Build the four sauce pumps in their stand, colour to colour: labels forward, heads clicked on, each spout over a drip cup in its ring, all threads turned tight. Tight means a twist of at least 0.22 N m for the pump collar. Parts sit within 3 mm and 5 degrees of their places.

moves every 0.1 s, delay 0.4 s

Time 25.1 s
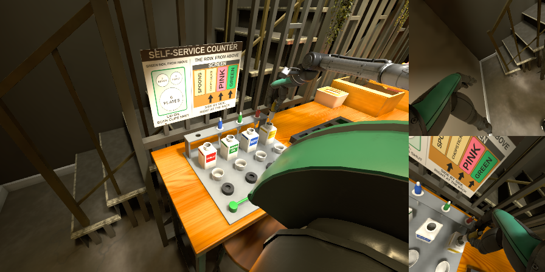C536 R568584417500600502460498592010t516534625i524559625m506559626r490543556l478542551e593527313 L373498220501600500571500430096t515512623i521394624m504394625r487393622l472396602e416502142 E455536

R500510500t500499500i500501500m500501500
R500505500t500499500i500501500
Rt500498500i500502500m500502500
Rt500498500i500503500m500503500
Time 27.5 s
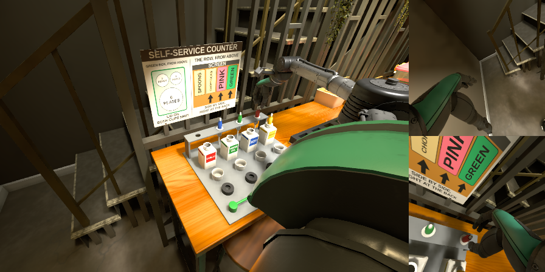C536 R558589435499600500476500597030t515524625i524569625m507569625r490540566l479539560e579540329 L373498220500600500571500430096t515512623i521394624m504394625r487393622l472396602e416502142 E455536

R500521500t500502500
R500518500t500506500i500496500m500495500
R500514500t500506500
R500509500t500506500i500495500m500495500
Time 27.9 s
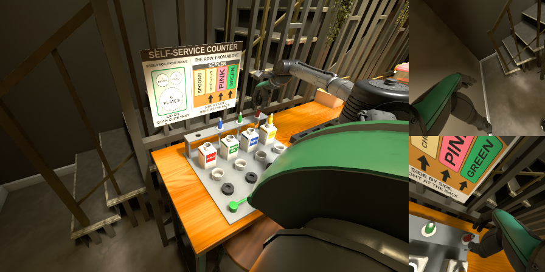C536 R558592435499600500476500597030t515524625i524569625m507569625r490540566l479539560e579540328 L373498220501600500571500430096t515512623i521394624m504394625r487393622l472396602e416502142 E455536

Rt500505500i500495500m500495500
Rt500505500i500495500m500495500
Rt500501499i500495500m500495500
Ri500495500m500495500
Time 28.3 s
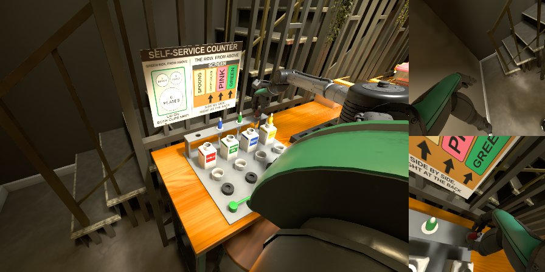C536 R558600435499600501476499597021t515529625i524565625m507565625r490540566l479539560e578541329 L373498220501600500571500430096t515512623i521394624m504394625r487393622l472396602e416502142 E455536

Ri500495500m500500499
Ri500495500m500501500
Rt500504499i500499499m500497499
Rt501510497i499497498m499494498r500500498l500500498
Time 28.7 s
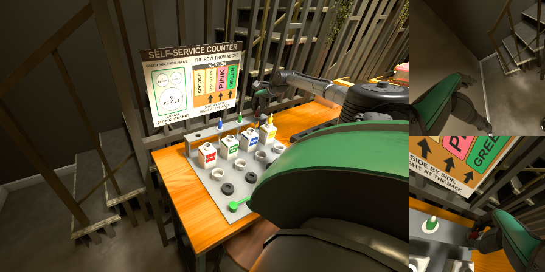C536 R558600435499600501477499597013t515532625i524560625m507560626r490540566l479539560e578541329 L373498220501600500571500430096t515512623i521394624m504394625r487393622l472396602e416502142 E455536

Rt501510498r500500497
Rt501510498i499496499r500500497l501500497
Rr500500497
Rt501510497i499495498m500495498r500500497l501500498
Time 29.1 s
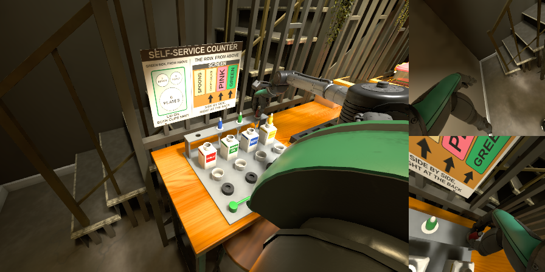C536 R558600435499600501477499597012t515531624i524557625m507559625r490540566l479539560e578542329 L373498220501600500571500430096t515512623i521394624m504394625r487393622l472396602e416502142 E455536

Rr500500497l500500498
R500497500r500500497l500500498
R500493500t500511497r500500497l500500498
R500485500l500501498
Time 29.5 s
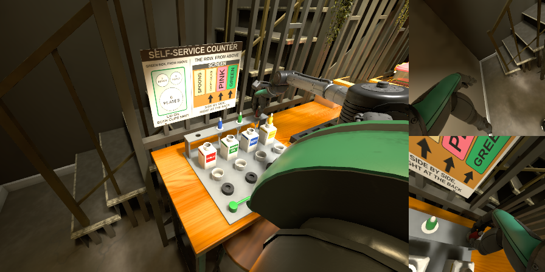C536 R558600435499600501477499597010t515533624i524557625m506558625r490540562l479540556e578542329 L373498220501600500571500430096t515512623i521394624m504394625r487393622l472396602e416502142 E455536

R500475499i499494498m500494498r500501498l500501498
R500464500l500501498
R500456500
R498458498t501512496r499501499l500501499
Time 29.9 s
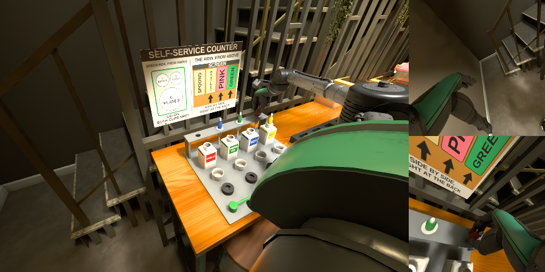C536 R558598435499600501477499597010t515533624i524557625m506558625r491540559l479540554e578541329 L373498220501600500571500430096t515512623i521394624m504394625r487393622l472396602e416502142 E455536

R494467494l500501499
R486478487500499500500t501513496i498494498r499502499
R476486478500498500500m500493497
R467492470
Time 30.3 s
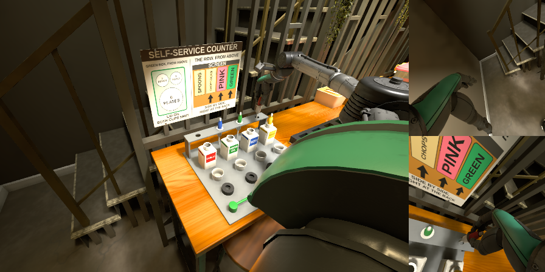C536 R558582435499600501477499597010t515533624i524557625m506558625r491541557l478541552e579539328 L373498220500600500571500430096t515512623i521394624m504394625r487393622l472396602e416502142 E455536

R463495465500499501500
R462496464500498501500
R461497465500498501500e509492489
R461498465500498501500e507496491
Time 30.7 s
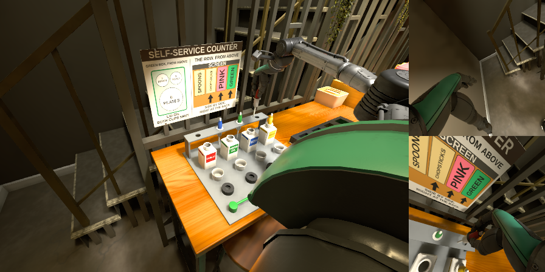C536 R550574428499600501475499597009t515533624i524557625m506558625r490542556l478542551e583535325 L373498220500600500571500430096t515512623i521394624m504394625r487393622l472396602e416502142 E455536

R461498465500498501500
R462498465
R462498465500498501500
R461499464
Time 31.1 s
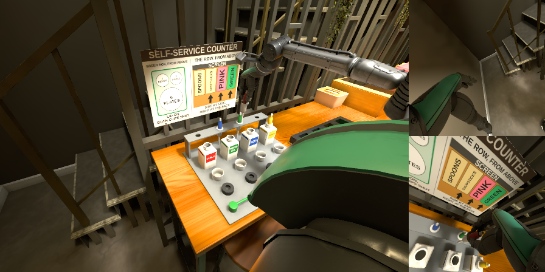C536 R534572412499600502473498596009t515533624i524557625m507558625r490542556l478542551e589529318 L373498220501600500571500430096t515512623i521394624m504394625r487393622l472396602e416502142 E455536

R461500464500498501500
R463501466
R466502469499498500500
R473503476
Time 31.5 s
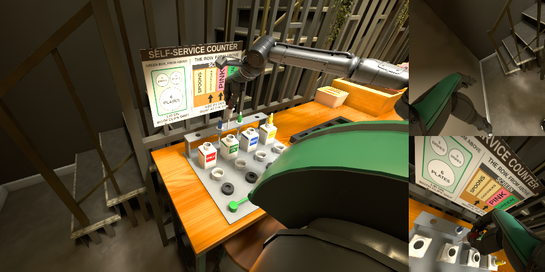C536 R518571397498600503470497595009t515533624i524557625m507558625r490542556l478542551e590527316 L373498220500600500571500430096t515512623i521394624m504394625r487393622l472396602e416502142 E455536

R481505483
R490504491500500501500
R497502497
hold
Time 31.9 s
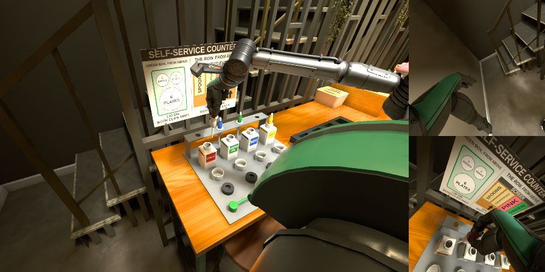C536 R503572383497600502468497595009t515533624i524557625m507558625r490542556l478542551e589529318 L373498220500600500571500430096t515512623i521394624m504394625r487393622l472396602e416502142 E455536

hold
R500500500
R499503499501499498500
R499508499503499496500
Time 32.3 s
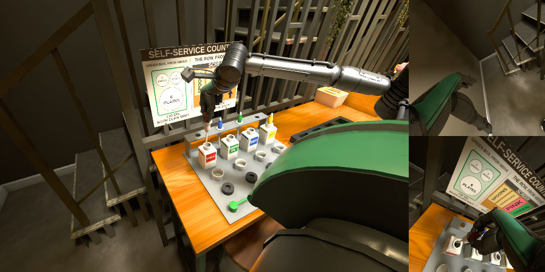C536 R499573379497600502468497595009t515533624i524557625m507558625r490542556l478542551e587530320 L373498219500600500571500430096t515512623i521394624m504394625r487393622l472396602e416502142 E455536

R500520499503499496500
R500531499
R500537500
R500538500
R500533500m499492496
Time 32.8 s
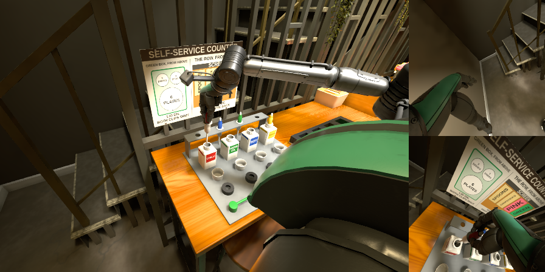C536 R499576379500600505467495594009t515533624i524557625m507558625r490542556l478542551e587531321 L373498220501600500571500430096t515512623i521394624m504394625r487393622l472396602e416502142 E455536

R500526500t500510497i499495498m499494497
R500518500t500503499i500498499m500498499
R500511500t500499500i500501500m501501500
R500505500t500499500i500502500m501502500
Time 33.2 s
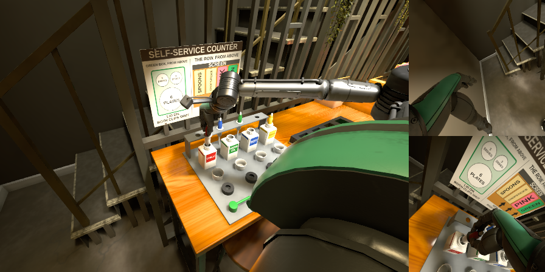C536 R499590379501600505467495594009t515533624i524557625m507558625r490542556l478542551e586532322 L373498219501600500571500430096t515512623i521394624m504394625r487393622l472396602e416502142 E455536

Rt500499500i500502500m500502500
Rt500498500i500503500m500502500
Rt500495500i500506500m500507500r500499501l500499501
Ri500506500m500506500r500497503
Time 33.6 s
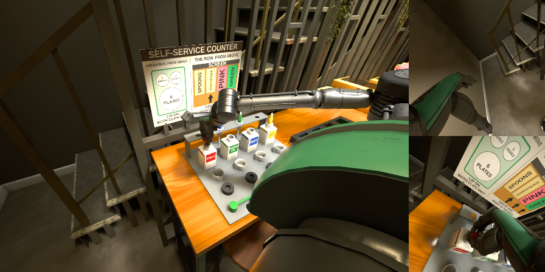C536 R499598379501600505467495594011t515532624i524558625m506559625r490542556l478542551e585533323 L373498219501600500571500430096t515512623i521394624m504394625r487393622l472396602e416502142 E455536

R500499500t500498500r500498506l501498505
R500494500l501499503
R500486500i500502500m500501500l501499505
R505479503500499500500t500498500i500503500m500503500r500500502l500499504
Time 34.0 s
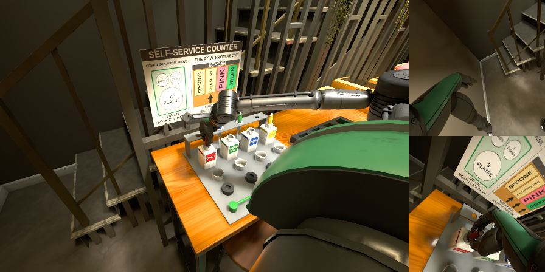C536 R499599379501600505467495594018t515529624i524562625m507562625r490542556l478542551e585533323 L373498220501600500571500430096t515512623i521394624m504394625r487393622l472396602e416502142 E455536

R513474509499498500500r500500502l500499504
R523478517498498500500r500500502l500500502
R532486525497497501500t500499500r500500502
R530492534498497501500r500500502
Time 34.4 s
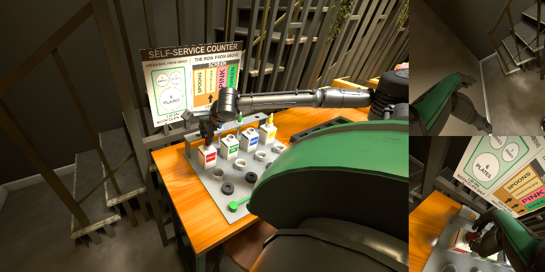C536 R499596379501600506467495594024t515527624i524566625m507567625r490540562l479540556e585533322 L373498220501600500571500430096t515512623i521394624m504394625r487393622l472396602e416502142 E455536

R522495542498497501500
R510498544498497500500
R501499543498498500500
R497503532499498500500
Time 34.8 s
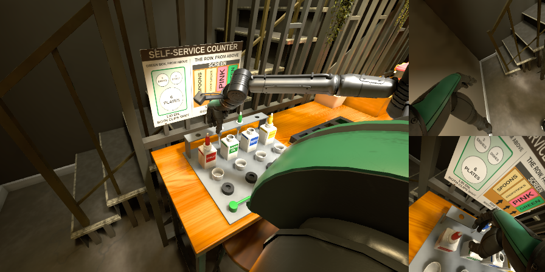C536 R508588386501600503464497593029t515525624i524569625m507569625r490540565l478539559e589527318 L373498219501600500571500430096t515512623i521394624m504394625r487393622l472396602e416502142 E455536

R497507519
R498506509
hold
hold
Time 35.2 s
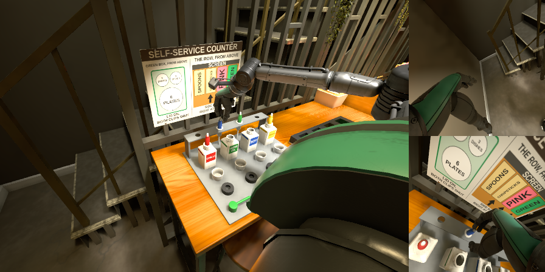C536 R513586404499600500460500592029t515525624i524569625m507569625r490540566l478539559e585533323 L373498219500600500571500430096t515512623i521394624m504394625r487393622l472396602e416502142 E455536

hold
R500508500
R500517500
R500521500500501500500
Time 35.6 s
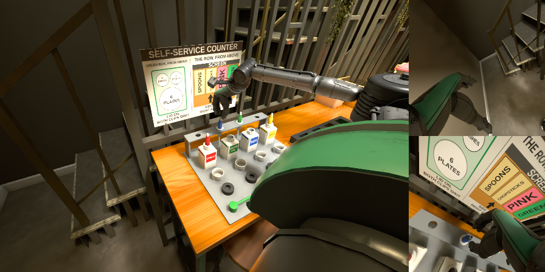C536 R512588409499600499459500591029t515525624i524569625m507569625r490540566l478539559e582537326 L373498220501600500571500430096t515512623i521394624m504394625r487393622l472396602e416502142 E455536

R501521499t500502500i500498500m500497500
R500517499t500504500i500496500m500495500
R500512499t500504500m500495500
R500506500t500504500i500496500m500495500
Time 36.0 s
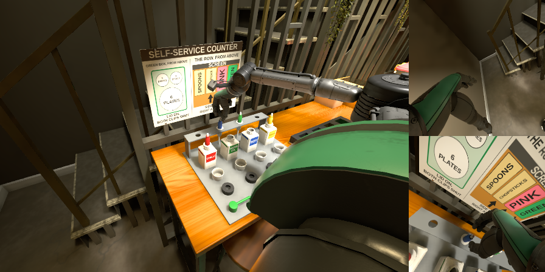C536 R512592409500600500459500591029t515525624i524569625m507569625r490540566l478539559e582537326 L373498220501600500571500430096t515512623i521394624m504394625r487393622l472396602e416502142 E455536

R500502500t500504500i500496500m500495500
Ri500496500m500495500
Rt500503500i500496500m500494500
Rt500504500i500496500m500494500
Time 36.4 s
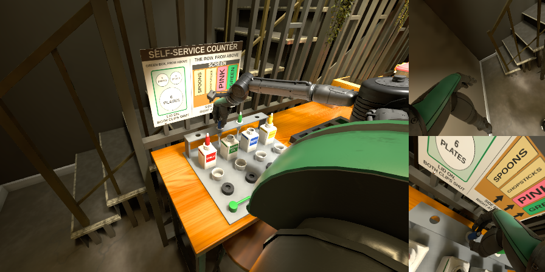C536 R512600409499600500460500592021t515528624i524565625m507564625r490540566l478539559e581538326 L373498220501600500571500430096t515512623i521394624m504394625r487393622l472396602e416502142 E455536

Rt500499500i500496500m500500499
Ri500495500
Rt500505499i499499500m499496499
Rt501512497i499498498m499493498r500501498l501500498
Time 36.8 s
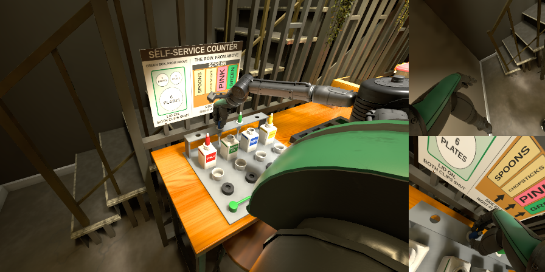C536 R512600409499600500460500592014t515531624i524561625m507559626r490540566l478539559e581538326 L373498220501600500571500430096t515512623i521394624m504394625r487393622l472396602e416502142 E455536

Rt501511498i499498499r500500497
Rt501511497i499496498m500494498r500500497l501501497
Rr500500497
Rt500510497r500500497l501500498
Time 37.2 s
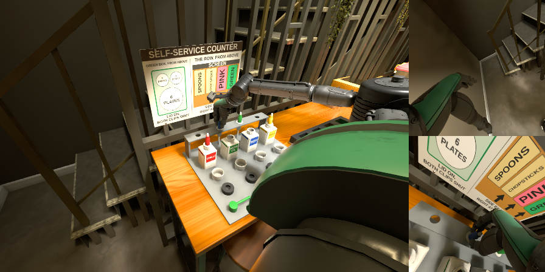C536 R512600409499600500460500592012t515531624i524558626m506558626r490540566l478539559e581538326 L373498220501600500571500430096t515512623i521394624m504394625r487393622l472396602e416502142 E455536

R500499500r500500497l500500498
R500496500m499493497l500500498
R500491500r500501497l500500498
R500482500
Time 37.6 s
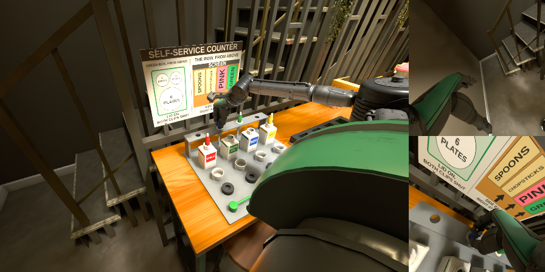C536 R512600409499600500460500592010t516533624i524559625m506557626r490540562l479540556e581538326 L373498220501600500571500430096t515512623i521394624m504394625r487393622l472396602e416502142 E455536

R500473500r500501498l500501498
R500463500
R500456500
R503459499t499510497r500501499l500501499
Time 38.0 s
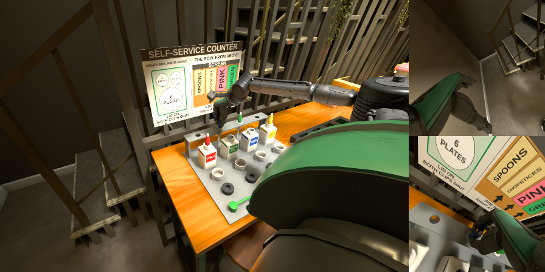C536 R512598409500600500460500592010t516533624i524559625m506557626r490540559l479540554e581538326 L373498220501600500571500430096t515512623i521394624m504394625r487393622l472396602e416502142 E455536

R508467499
R521477497500500501500
R535486495i499496499r499501499e518484481
R545492493500500501500e522481473
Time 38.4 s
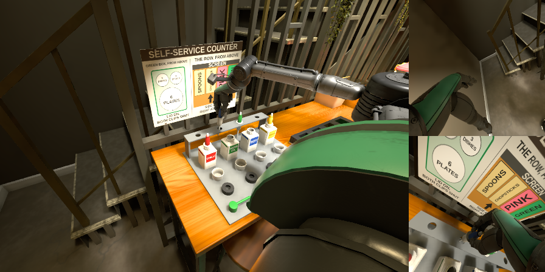C536 R512583409499600500460500592010t516533624i524559625m506557626r490541557l478541552e582536326 L373498220501600500571500430096t515512623i521394624m504394625r487393622l472396602e416502142 E455536

R548494493500500502500t499511497
R546498493500500501500i499495499m500493497
R541500494501500501500m500492496
R529504496t500512496
